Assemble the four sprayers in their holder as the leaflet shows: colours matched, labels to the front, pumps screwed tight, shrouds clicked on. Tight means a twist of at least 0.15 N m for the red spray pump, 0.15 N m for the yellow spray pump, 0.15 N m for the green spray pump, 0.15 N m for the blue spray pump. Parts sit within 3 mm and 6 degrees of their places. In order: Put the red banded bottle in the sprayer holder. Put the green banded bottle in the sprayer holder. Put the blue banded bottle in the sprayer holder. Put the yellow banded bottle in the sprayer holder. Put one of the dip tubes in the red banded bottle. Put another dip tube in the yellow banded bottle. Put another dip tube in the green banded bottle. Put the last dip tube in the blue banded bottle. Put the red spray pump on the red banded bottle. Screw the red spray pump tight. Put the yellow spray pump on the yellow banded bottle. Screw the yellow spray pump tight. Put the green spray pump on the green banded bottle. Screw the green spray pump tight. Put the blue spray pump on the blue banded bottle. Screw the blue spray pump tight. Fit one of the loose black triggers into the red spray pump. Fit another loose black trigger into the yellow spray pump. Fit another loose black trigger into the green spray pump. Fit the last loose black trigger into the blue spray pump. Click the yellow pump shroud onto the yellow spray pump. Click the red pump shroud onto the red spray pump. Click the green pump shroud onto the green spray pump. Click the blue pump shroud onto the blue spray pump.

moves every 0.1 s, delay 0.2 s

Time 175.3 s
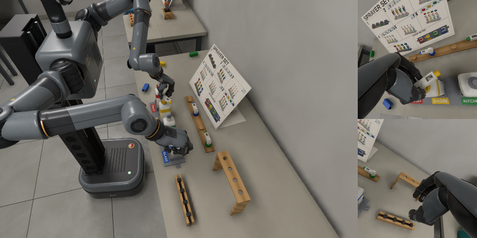C550 R494659352500600501600500507028t516524623i526569624m506569624r487540566e381610338 L480688449481597484427475437020t517472624i525436625m506435625r487460566e453596521

Lt500492498i500503499m500502499
L499500500500502500500t502481494i499508497m500506496r500500498
L500500500500509500500t503470488i499513494m500511493r500500497
L500500499500519500500t504470487i499515494m500514493
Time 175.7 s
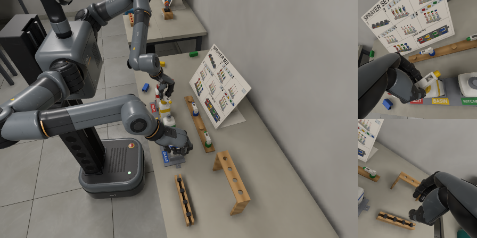C550 R494659352500600501600500507028t516524623i526569624m506569624r487540566e381610338 L480688449481597484426475437016t517472624i525439625m506439626r487460566e453596522

L500500498499532500500t504470488i499516494r500500497e497498514
L500499498499542500500r500500497
L500499498500546500500t503471488m500514494
L500500498500548501500r500500497e496502521
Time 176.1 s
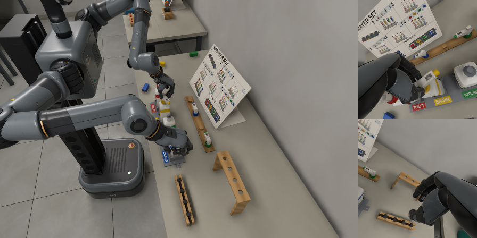C550 R494659351500600501600500507028t516524623i526569624m506569624r487540566e381610338 L480688449477597490411475461013t517468623i525439624m506439624r487460563e452596525

L499500498499549501500
L498500498499549500500e496503518
L498500499499549500500r500499498
L498499499499549501500
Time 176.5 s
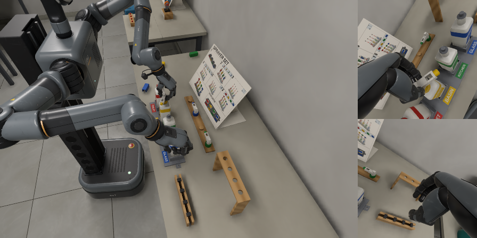C550 R494659352500600501600500507028t516524623i526569624m506569624r487540566e381611338 L480688448477597508408475530013t517468623i525439625m506439624r487460560e450597534

L498499499500548501500
L498500499500548500500r500499499
L498500500500549500500
L497500501500549500500e508521499
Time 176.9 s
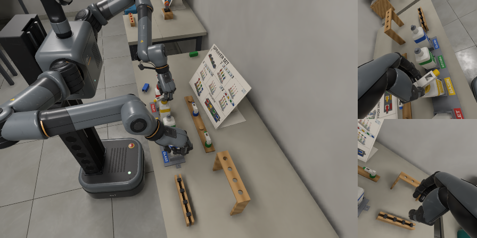C550 R494659352500600501600500507028t516524623i526569624m506569624r487540566e381611338 L479688448489597522453476585013t517468623i525439625m506439624r487459558e450599538

L497500501500549500500
L497500501501549500500
L498500502501549500500e509519486
L499500502501550500500
